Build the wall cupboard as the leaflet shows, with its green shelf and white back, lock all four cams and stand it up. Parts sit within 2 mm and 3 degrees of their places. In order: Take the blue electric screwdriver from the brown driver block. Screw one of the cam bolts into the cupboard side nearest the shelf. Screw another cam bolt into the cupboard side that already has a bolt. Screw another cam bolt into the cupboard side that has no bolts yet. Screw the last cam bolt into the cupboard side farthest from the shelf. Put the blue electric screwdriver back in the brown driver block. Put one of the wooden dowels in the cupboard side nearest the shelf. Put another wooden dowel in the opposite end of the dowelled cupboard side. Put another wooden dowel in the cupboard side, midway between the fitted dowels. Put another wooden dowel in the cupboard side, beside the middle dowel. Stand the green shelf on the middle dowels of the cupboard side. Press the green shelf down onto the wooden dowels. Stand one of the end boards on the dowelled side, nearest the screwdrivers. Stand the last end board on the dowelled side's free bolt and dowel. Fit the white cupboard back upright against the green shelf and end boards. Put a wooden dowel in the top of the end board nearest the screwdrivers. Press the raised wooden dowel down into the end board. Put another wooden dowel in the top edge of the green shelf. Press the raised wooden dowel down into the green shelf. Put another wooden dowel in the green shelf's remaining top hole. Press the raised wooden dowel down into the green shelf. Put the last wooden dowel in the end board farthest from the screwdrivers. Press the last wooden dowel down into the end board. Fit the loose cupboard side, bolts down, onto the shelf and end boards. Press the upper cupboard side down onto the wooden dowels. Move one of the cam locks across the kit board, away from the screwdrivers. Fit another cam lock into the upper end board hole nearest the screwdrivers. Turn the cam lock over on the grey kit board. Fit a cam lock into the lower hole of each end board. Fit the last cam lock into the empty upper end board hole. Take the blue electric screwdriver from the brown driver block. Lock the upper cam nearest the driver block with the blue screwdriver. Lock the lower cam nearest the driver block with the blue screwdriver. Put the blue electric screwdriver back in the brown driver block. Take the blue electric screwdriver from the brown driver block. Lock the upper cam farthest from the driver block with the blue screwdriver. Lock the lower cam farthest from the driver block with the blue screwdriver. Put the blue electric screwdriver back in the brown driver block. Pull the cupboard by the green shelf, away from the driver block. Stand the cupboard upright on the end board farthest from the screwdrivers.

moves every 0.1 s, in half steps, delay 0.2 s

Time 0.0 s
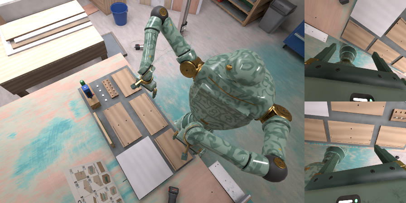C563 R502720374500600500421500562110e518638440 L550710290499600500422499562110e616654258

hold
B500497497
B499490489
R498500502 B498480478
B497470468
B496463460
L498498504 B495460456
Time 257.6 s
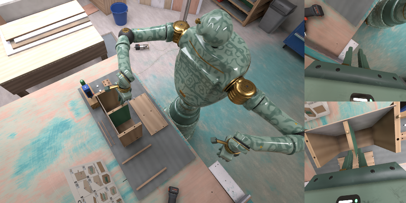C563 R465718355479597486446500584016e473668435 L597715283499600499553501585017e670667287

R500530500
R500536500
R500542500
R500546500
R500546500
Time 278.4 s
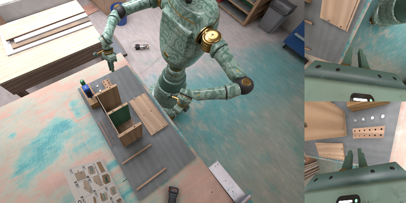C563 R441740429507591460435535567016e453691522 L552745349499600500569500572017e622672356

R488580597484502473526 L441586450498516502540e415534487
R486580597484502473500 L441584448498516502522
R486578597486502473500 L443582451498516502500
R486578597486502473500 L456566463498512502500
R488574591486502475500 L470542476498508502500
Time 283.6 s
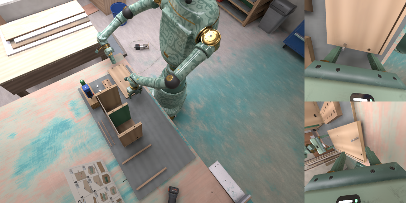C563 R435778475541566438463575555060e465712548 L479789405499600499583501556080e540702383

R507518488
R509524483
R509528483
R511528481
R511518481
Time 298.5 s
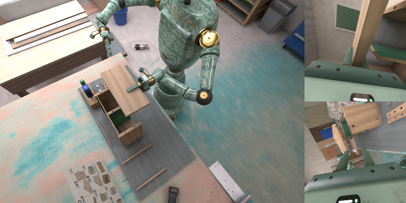C563 R444704432528547416486588545040e453689547 L474702361416498445499600499016e580694352

B526514501
B526514501
B525513501
B522512501
B519511501
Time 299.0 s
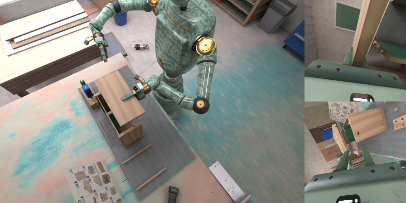C563 R437704419528547416486588545040e446689534 L468702347417499445499600499016e574694340

B514508501
B509505501
hold
hold
R504498504
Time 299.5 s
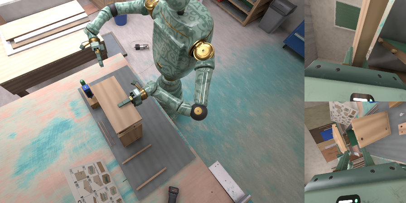C563 R433704410528547417485588545040e441689525 L464702339417499445499600499016e570694331

hold
hold
hold
hold
R509512487500506500500 L500516502
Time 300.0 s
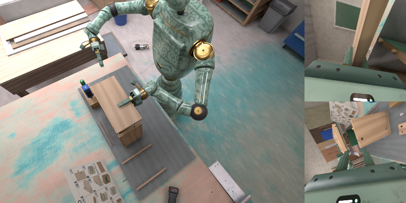C563 R434704410528547416485588545040e441689525 L464702339417498444499600499016e570694331

R516528473500510500520 L500534502
R522536465498512500500 L498546500
R520534469498512502500 L498540500
R513520481 L500524502
L502506504
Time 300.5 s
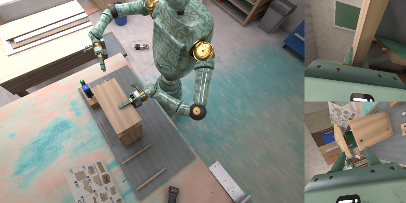C563 R437710405523547414489588545060e441692523 L464709339417498444498600499016e570697332

hold
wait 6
L502496500
hold
hold
hold
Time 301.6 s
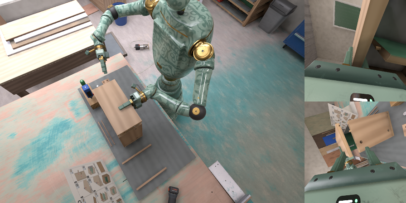C563 R438712403521547414489588545060e441693521 L464711340417498444499600499016e570699333

L500498502
L500502500
L498508500502500500500
L498512500
L500510502
L502508502
L502506500
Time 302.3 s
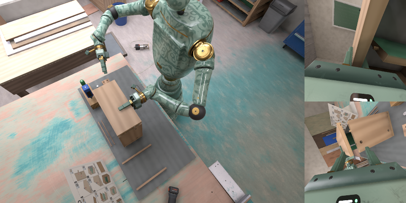C563 R438712403521547414489588545060e441693521 L463713339417499444499600500016e569699333

L502506500
L500504500
hold
L500498502
hold
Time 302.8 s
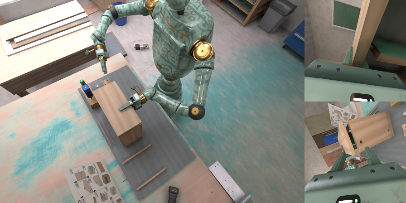C563 R438712403521547414489588545060e441693521 L463716339417500444499600500016e569701334

hold
L502496500
hold
hold
R503484482502500500500 L500498498
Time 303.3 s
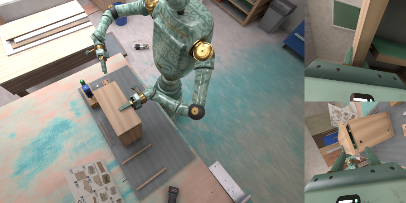C563 R438712403521547414489588545060e441693521 L463716340417500444499600500016e569701334

R507468457506500502500 L500500500
R512462427510502501500 L500504500e498496498
R512466403512502503500 L500508500
R513470391512500503500 L500508500
R515476391514500503460 L500508500
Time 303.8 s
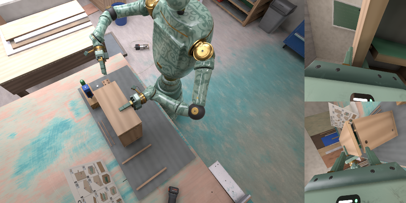C563 R439707395520550416489587549060e439689512 L464717340417499444499600500016e569701334

R515488391514500505460 L500508500
R515502393514502505460 L500506500
R514516395512502503480 L500506500
R512526401512502503500 L500506500
R509536421510502503500 L502506500
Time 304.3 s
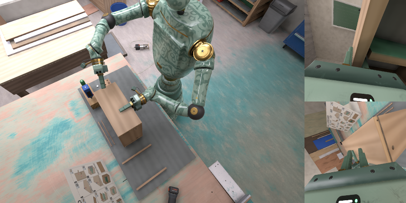C563 R442703367519561423486580559008e440681480 L463719340417499444499600500016e569702334

R507540447506502504500 L502506500
R502528474
hold
R500502500500500500500
hold
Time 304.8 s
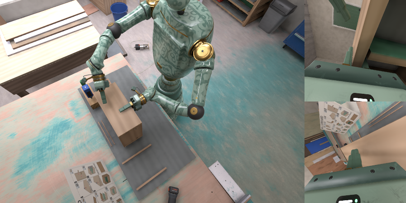C563 R445711349518567428485575565000e451680459 L463720340417499444499600500016e569702334

hold
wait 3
R498500496
hold
hold
R502498500
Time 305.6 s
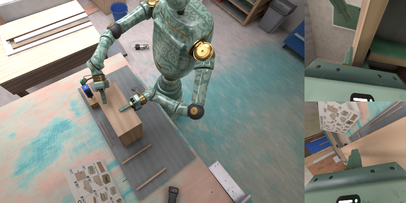C563 R444711349518567428485575565000e451680459 L463720340417499444499600500016e569702334

hold
hold
R500504500
R500510500
R500518500
R502520498
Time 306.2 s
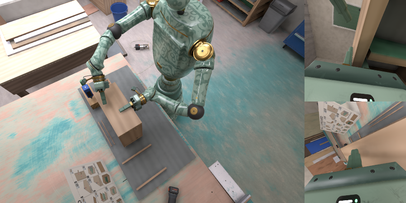C563 R444712349518567428485575565000e452680458 L463720340417499444499600500016e569702334

R502518498
R500514500 L502508500
R500510500
R500508500 L502512502
R500510500 L502518502
